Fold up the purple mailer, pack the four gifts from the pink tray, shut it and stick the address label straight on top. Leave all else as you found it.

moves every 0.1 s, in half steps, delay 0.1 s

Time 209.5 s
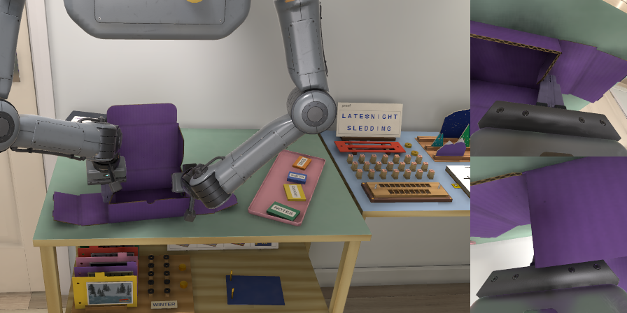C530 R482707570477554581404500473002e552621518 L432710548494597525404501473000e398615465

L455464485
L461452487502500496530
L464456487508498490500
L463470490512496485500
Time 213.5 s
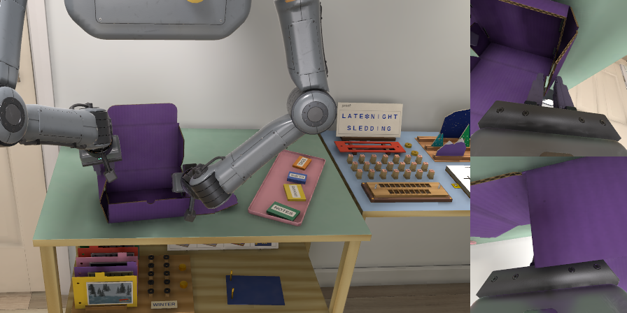C530 R482707570477554581404500473002e552621518 L432690551496582557404512476030e410602445

R496508493497498499500 L465476505529514498529
L460482497520514494500
L452488488509514492500
L447492484503512489500
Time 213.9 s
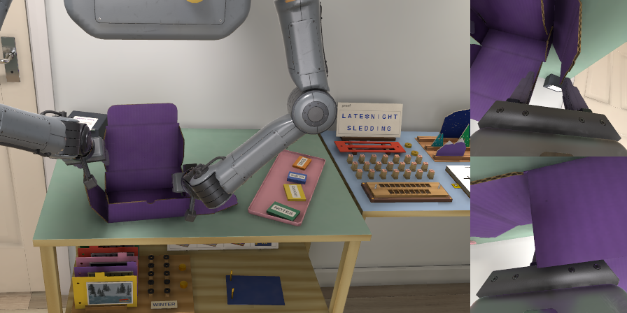C530 R482707570477554581404500473002e552621518 L424685552504569572402516489064e395598442

L443494484503512486500
L430502478505516485500
L417514474505520482500
L428524479505518482500
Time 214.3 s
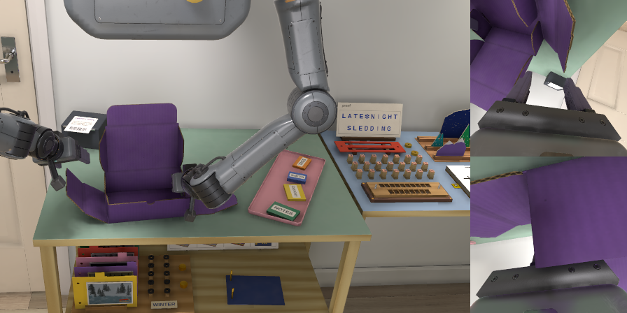C530 R482707570477554581404500473002e552621518 L411684548518566573403526500064e375590443

L449530487503514486500
R498510497 L462536488501512487500
L464538487503512489500
L476544492504512488500
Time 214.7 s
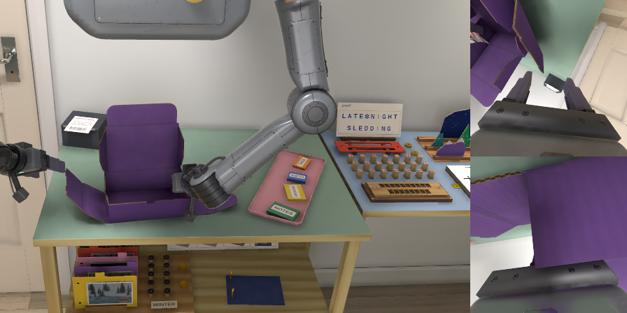C530 R482707570477554581404500473002e552621518 L397692545536560572409538514064e361589451

L491552496503512489500
L497556499503512489500
L504554500503510489500
L539544509502508492500
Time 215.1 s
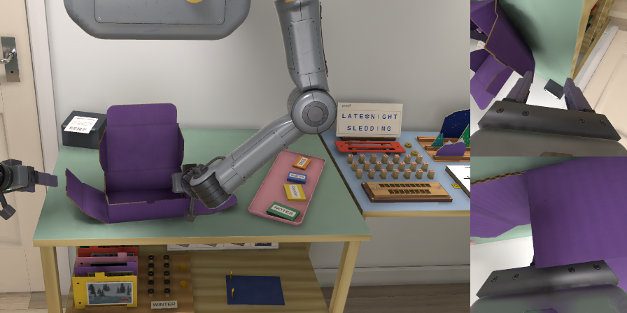C530 R482707570477554581404500473002e552621518 L395703544547554570414546523064e362598460

L578526519501508494506
L592494522
L587464521
L585454520
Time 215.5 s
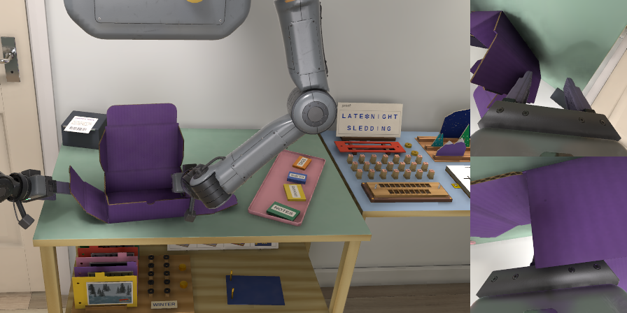C530 R482707570477553581404500473002e552621518 L411705548552551568417548527070e368603461

L589458522
L589474525
L585492522499496503486
L572502521498488508500
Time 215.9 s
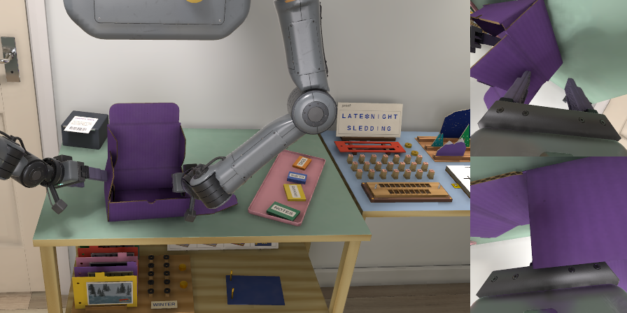C530 R482707570477554581404500473003e553621518 L426699552551552568416548527070e372604459

L545510515496480517476e560516483
L514514503493476523500
L499514498493476523500
L498518497493476523500
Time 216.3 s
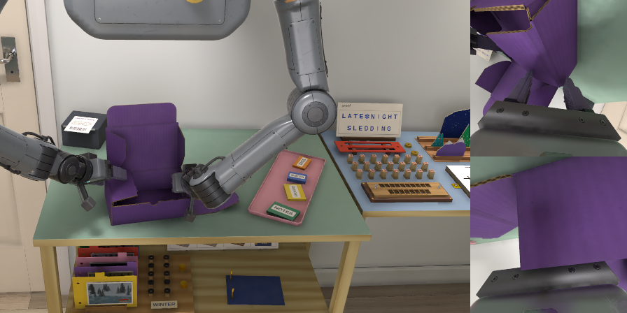C530 R482707570477554581404500473002e552621518 L437700556537559572409539515055e385607456

L501520497493474526500
L501522497493474526500
L501526497493474526500
L500526500493474526500
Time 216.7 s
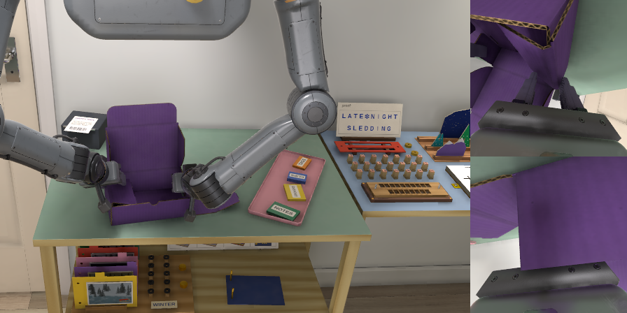C530 R482707570477554581404500473002e552621518 L436703555511567573403522495046e400608453

L500522500492474524486
L491518496494480520500
L482512495495486515474
L478510495495492508500
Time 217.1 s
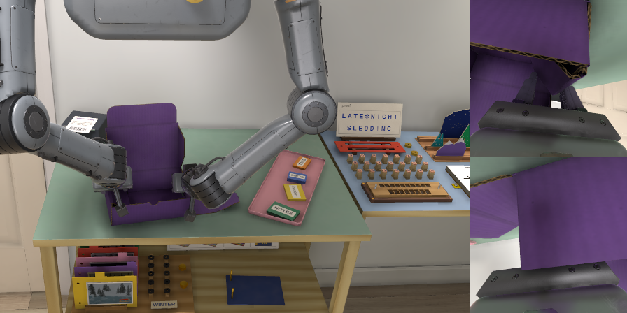C530 R482707570477554581404500473002e552621518 L436708555485570569403503475046e419610456

L481506496498498504465
L481504496
L488504496
L492506498499500503500
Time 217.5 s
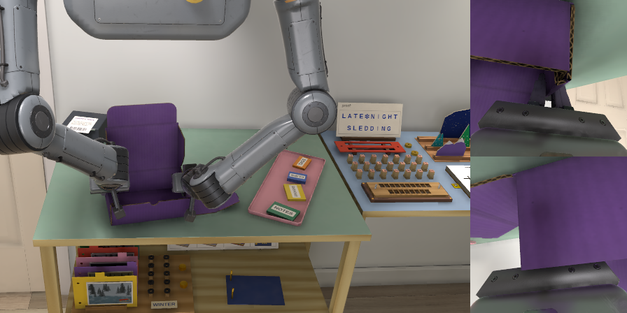C530 R482707570477554581404500473002e552621518 L433708554482571568404501474015e418610456

L492508498499500506500
L492512498
L491514496500500507500
L489518497498500508500
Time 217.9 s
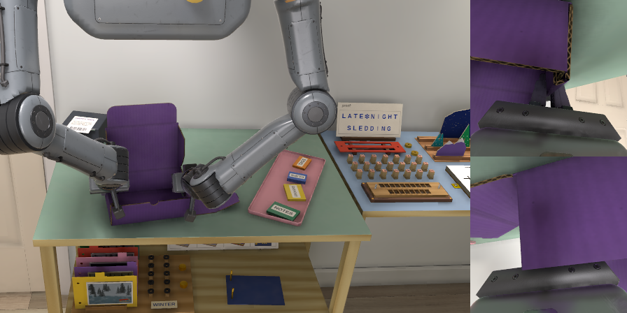C530 R482707570477554581404500473002e552621518 L433708554481571568404499473014e419610456

L489520497496500509500
hold
hold
L495518489499496506510
